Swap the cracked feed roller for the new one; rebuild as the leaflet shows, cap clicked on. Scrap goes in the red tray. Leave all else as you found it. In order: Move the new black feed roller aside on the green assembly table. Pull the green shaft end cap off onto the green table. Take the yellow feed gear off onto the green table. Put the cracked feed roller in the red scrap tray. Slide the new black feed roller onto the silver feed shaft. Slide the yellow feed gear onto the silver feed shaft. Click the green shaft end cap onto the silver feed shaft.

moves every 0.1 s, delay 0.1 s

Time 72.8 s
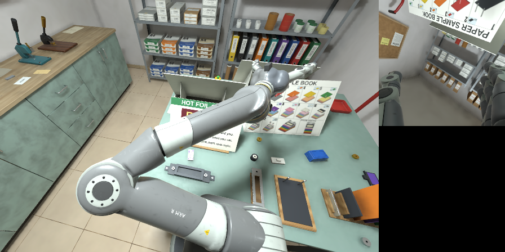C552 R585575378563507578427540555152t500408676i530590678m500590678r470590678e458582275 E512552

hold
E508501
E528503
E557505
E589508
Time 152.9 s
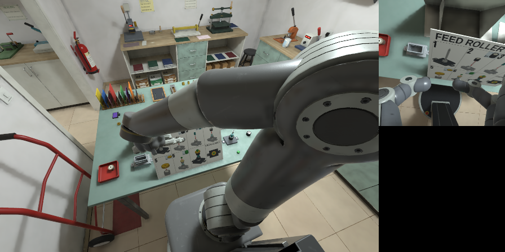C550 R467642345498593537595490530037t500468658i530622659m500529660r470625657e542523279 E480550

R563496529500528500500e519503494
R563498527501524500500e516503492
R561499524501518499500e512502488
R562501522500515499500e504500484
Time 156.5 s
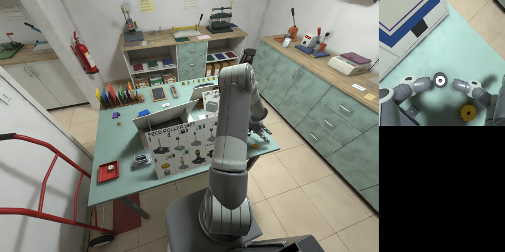C550 R608705412523594526585493448037t500468658i530622659m500529660r470625657e538567354 E480550

R500508500t500503500i500499501m500496499r500493506
R500512500t500501500i500503497m500498500r500499501
R499514501t500502499i500500499m500497499r500495504
R499513501t500500501i500504496m500501501r500503497
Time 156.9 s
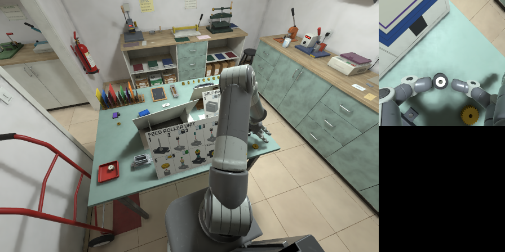C550 R608709412523594526585493448033t500470657i530621660m500526659r470622660e540570355 E480550

R500509500i500505496r500503497
R500506499i500508493
Ri500505496
hold
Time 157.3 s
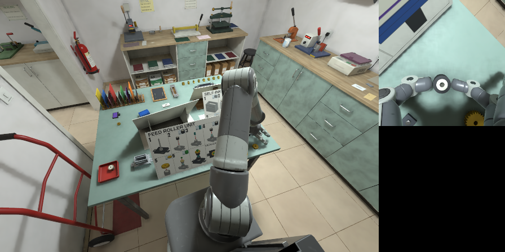C550 R608712412523594526585493448033t500470658i530624657m500527660r470624657e541572356 E480550

Rt500502500m500499500
Rt500506500m500495500
hold
Rm500495500
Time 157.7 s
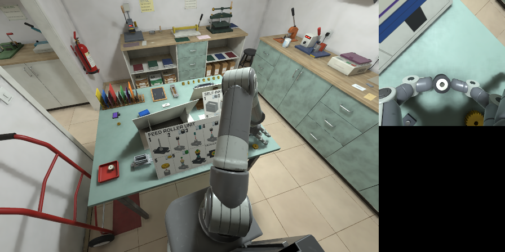C550 R608712412523594526585493448029t500473659i530624657m500525661r470624657e541571356 E480550

Rt500500499i500499501m500498499r500499501
Rt500500498i500495504m500496497r500495505
Ri500493506r500493506
Rt500503498i500493506m500495498r500493506
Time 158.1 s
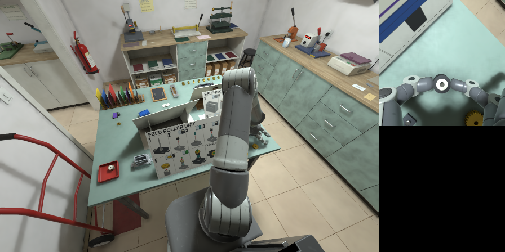C550 R608712412523594526585493448029t500473658i530622660m500524660r470623659e541571356 E480550

Ri500492506m500496499r500493506
Rr500492506
hold
Ri500496503r500498502
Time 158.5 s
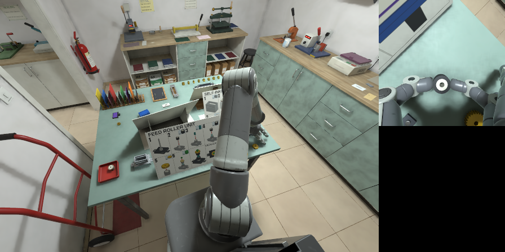C550 R608712412523594526585493448028t500473658i530612667m500524660r470612667e541571356 E480550

R499493500i500495503r500498501
R498484500
R493476498500499500500
R485471494500497500500i500497501r500497502
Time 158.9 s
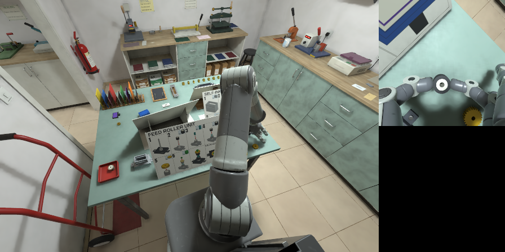C550 R606706412523594526586493449028t500473657i530607670m500524660r470610668e538567354 E480550

R477467491500495500500
R471464489500493500500
R469463489499492500500
R469464489499493500500
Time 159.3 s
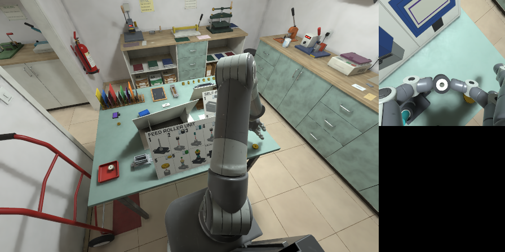C550 R595691408521593529590493457028t500473657i530605671m500524660r470608670e530553344 E480550

R467467488499493501500
R465469487499493501500
R466479487499493500500
R466493488499494500500
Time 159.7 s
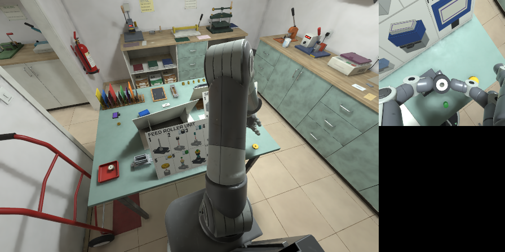C550 R580678402518593531594493467028t500473657i530605671m500524660r470608670e521541331 E480550

R475505492499496500500
R487511496
R495510499
R499505500500500501500
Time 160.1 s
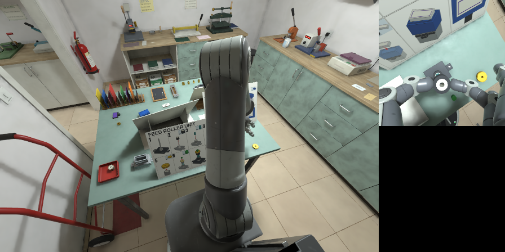C550 R573680400517594531595493470028t500473657i530605671m500524660r470608670e520540329 E480550

R500501499
hold
hold
R500503500
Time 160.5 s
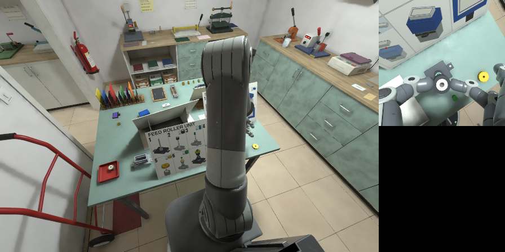C550 R572681399516594531595493470028t500473657i530605671m500524660r470608670e521540329 E480550

R499507500
R499509500
R500508500
R500505500
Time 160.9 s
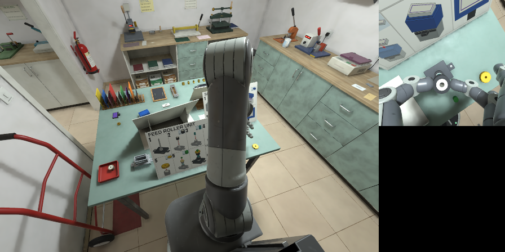C550 R572685399516594531595493470028t500473657i530605671m500524660r470608670e522542331 E480550

R500502500
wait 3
R500500500
R500501500
R500503500
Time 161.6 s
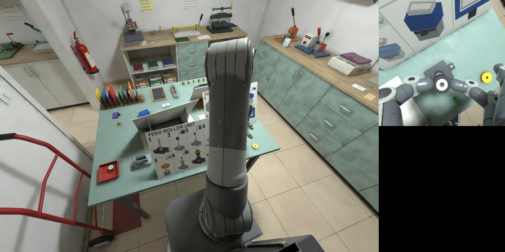C550 R572685400516594531595493470028t500473657i530605671m500524660r470608670e523542332 E480550

R500505500
R500506500
R500506500
R500505499
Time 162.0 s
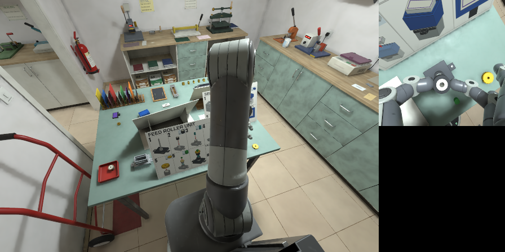C550 R572688400516594531595493470028t500473657i530605671m500524660r470608670e525543333 E480550

R500505499
R500506500
R500506500
R500505500
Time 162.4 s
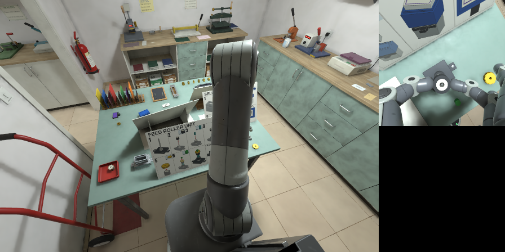C550 R572690399516594531595493470028t500473657i530605671m500524660r470608670e527544334 E480550

R500505500
R500505500
R500505500t500502500m500495498r500499500
R500505500
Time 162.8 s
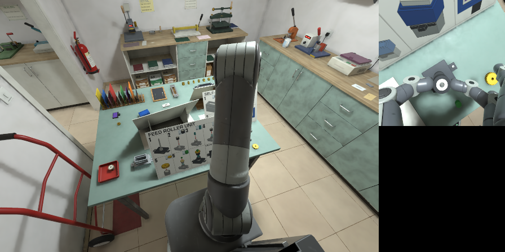C550 R572692399516594531595493470028t500473657i530605671m500524660r470608670e529545335 E480550

R500505500
Rr500499501
hold
hold
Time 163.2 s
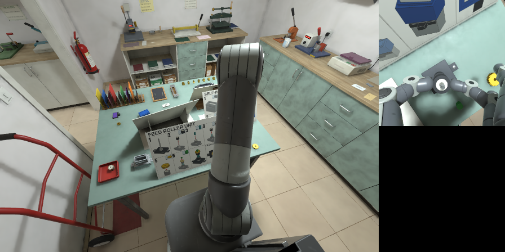C550 R572694399516594531595493470028t500473658i530605671m500524660r470606670e530545336 E480550

Rr500499500
Rt500501500m500498499
Rt500499500m500501500r500501499
Rt500498500m500502500
Rt500497500m500503500r500501500
Rt500496500m500503500
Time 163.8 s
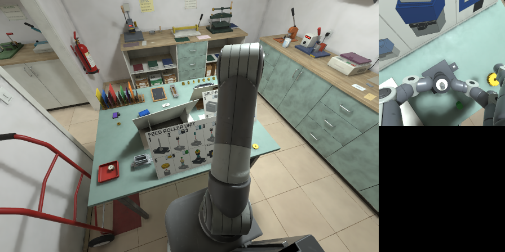C550 R572694400516594531595493470030t500472658i530605671m500525660r470606671e531545336 E480550

Rm500503500
Ri500510494r500509494
Ri500514491r500513491
Ri500515489m500501500r500514490
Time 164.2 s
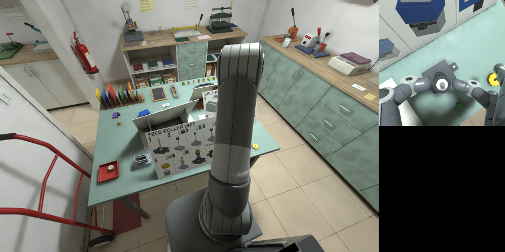C550 R572694400516594531595493470037t500469658i530609668m500529660r470610668e530545336 E480550

Ri500511492r500510492
R500496500i500507495r500506495
R500490500i500504497r500503497
R500482500r500503497
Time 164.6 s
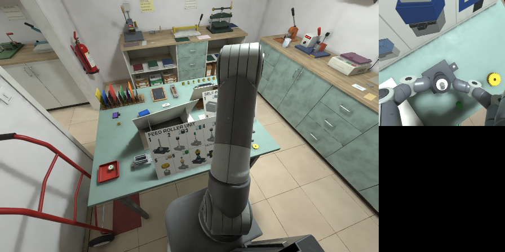C550 R572693399516594531595493470038t500468658i530624658m500529660r470622660e528545335 E480550

R500476500i500501499
R505473498499501501500t500496500m500505500r500504496
R514474495496504502500
R527481491494507503500m500504500
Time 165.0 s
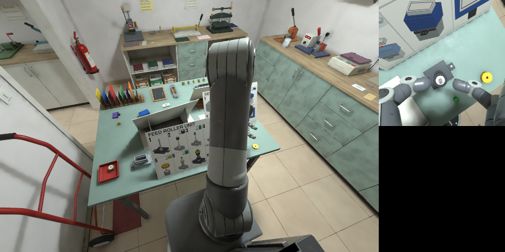C550 R574682399516594530595494469042t500467658i530623658m500531660r470621660e521541330 E480550

R538492488493508504500i500502498r500503497
R545501485493508504500
R546506484493508504500
R542513485494508504500r500503497
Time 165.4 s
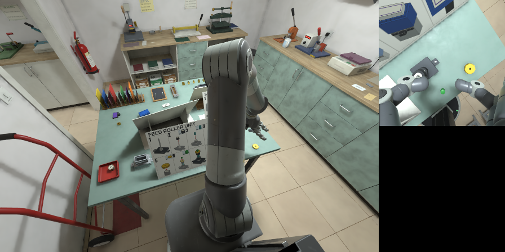C550 R590680393513597519591496459047t500464658i530623659m500534660r470620661e525546336 E480550

R538522487494508504500
R532532490493507504500
R525539493493507504500r500503497
R518540494494508504500
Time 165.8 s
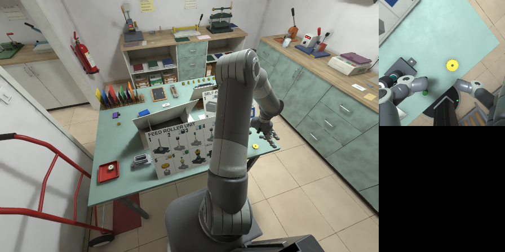C550 R605689388508599509586497450047t500464658i530623659m500534660r470619662e534555345 E480550

R514538495495507503500r500503497
R511531496496505502500r500506494
R508522498497504501500r500507494
R504511499499503501500
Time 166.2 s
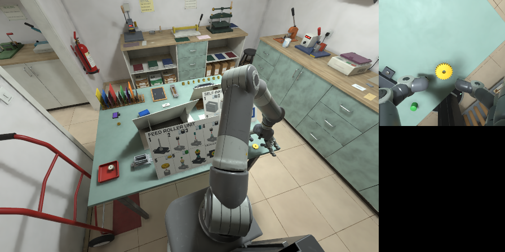C550 R611705385503600499581497441047t500464658i530623659m500534660r470618663e542570355 E480550

R501504499r500503497
Rr500503497
hold
Ri500502498m500499500
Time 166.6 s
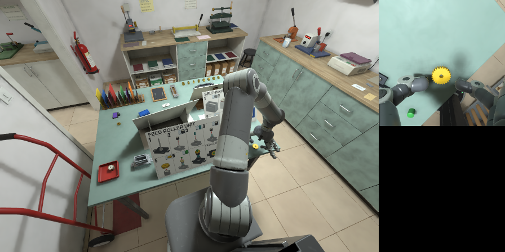C550 R613708385502600498579497439047t500464658i530623659m500534660r470621661e544573356 E480550

R500504500m500498499r500504497
R500512500t500501500i500498501m500496499r500500499
R500516500t500500501i500502498m500498499r500503497
R500514500t500501499i500500499m500497499r500498502
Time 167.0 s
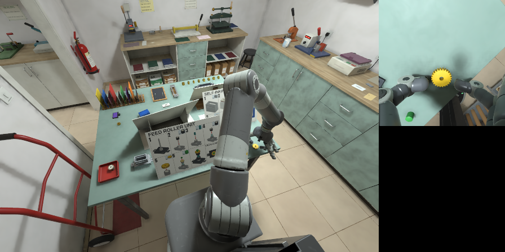C550 R612713385502600498579497439044t500464658i530619662m500531659r470622659e545576358 E480550

R501508500t500501500i500505496m500501501r500503497
R500503500
R500501500m500502501
Rt500502500i500504496m500499500
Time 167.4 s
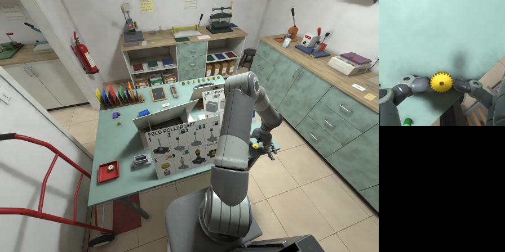C550 R613715385502600498579497439043t500465658i530621660m500532660r470621661e546577358 E480550

Rt500506500i500503497m500495500
hold
Rt500505500m500495500
Rt500499500m500499499
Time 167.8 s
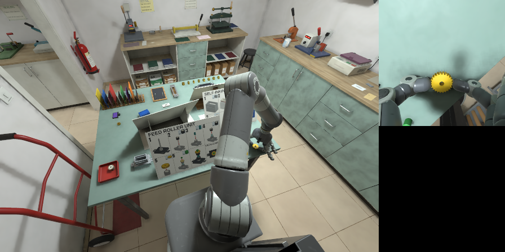C550 R613715385502600498579497439037t500469658i530621660m500529661r470619662e546577358 E480550

Rt500500499i500501499m500496498r500502498
Ri500498502r500499500
Rt500502500i500497503r500499501
Ri500497502r500499501
Ri500497502
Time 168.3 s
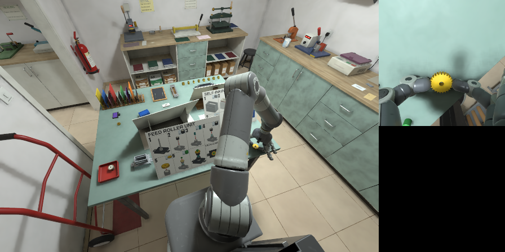C550 R613715385502600498579497439037t500469657i530618663m500528660r470615665e546577358 E480550

hold
hold
R500494500
R500485500
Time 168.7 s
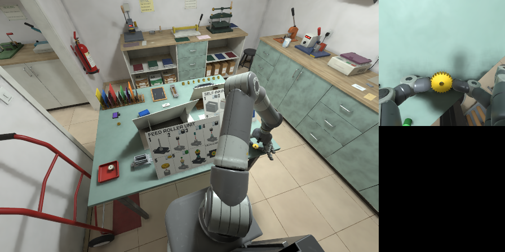C550 R613714385502600498579497439037t500469658i530611668m500528660r470616664e545577358 E480550

R497476501500499499500
R493470502500498500500i500504497r500499501
R486465505499496500500
R480462507499494500500
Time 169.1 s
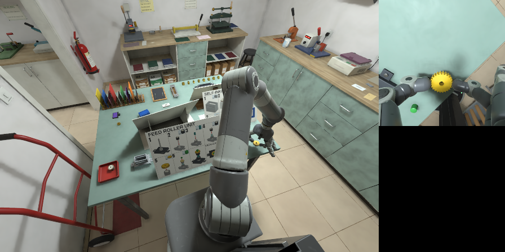C550 R610701386503600498581497442037t500469658i530611668m500528660r470615665e540568354 E480550

R475460508500492500500
R475458508500492500500
R471464510499492501500
R465473513499492501500
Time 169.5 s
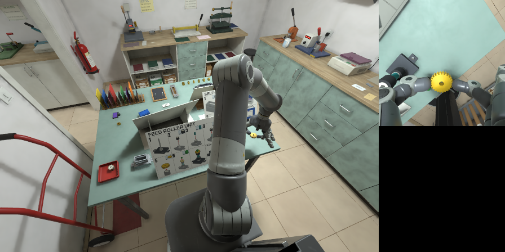C550 R598684390503600499588497452037t500469658i530612668m500528660r470615665e529556347 E480550

R459484514499492500500
R456494515499492500500
R458500515499493501500
R463503513500494501500
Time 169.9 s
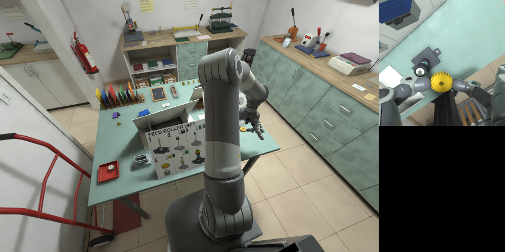C550 R580680396503600499593496463037t500469658i530612668m500528660r470615665e519552343 E480550

R474507509500496500500
R486511504
R495510502
hold
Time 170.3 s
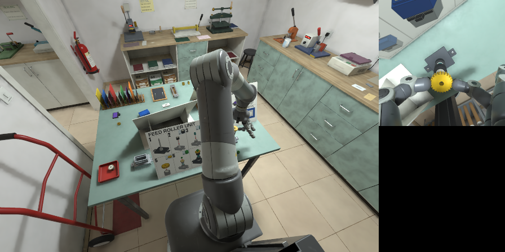C550 R572684399504600498594496466037t500469658i530612668m500528660r470615665e515554344 E480550

hold
R500500499
hold
R501502500
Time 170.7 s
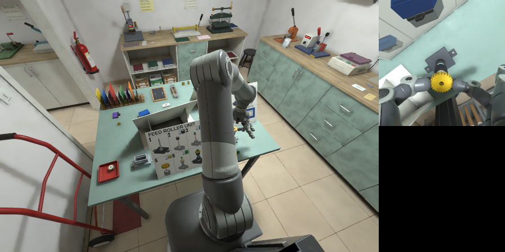C550 R572684399503600499594496466037t500469658i530612668m500528660r470615665e515554344 E480550

R500505500
R500508500
R500508500
R500505500
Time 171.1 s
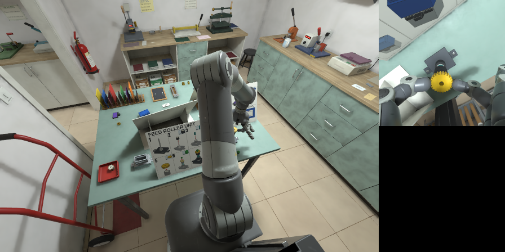C550 R572687399503600499594496466037t500469658i530612668m500528660r470615665e516555345 E480550

R500502500
hold
hold
R500502500
R500505500
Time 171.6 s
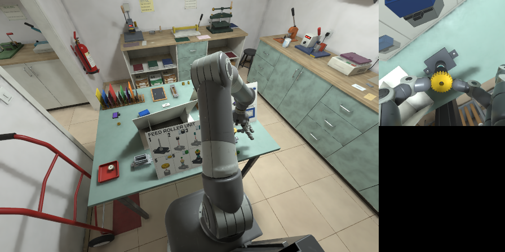C550 R572687399503600499594496466037t500469658i530612668m500528660r470615665e516556345 E480550

R500507500
R500506500
R500504500
hold
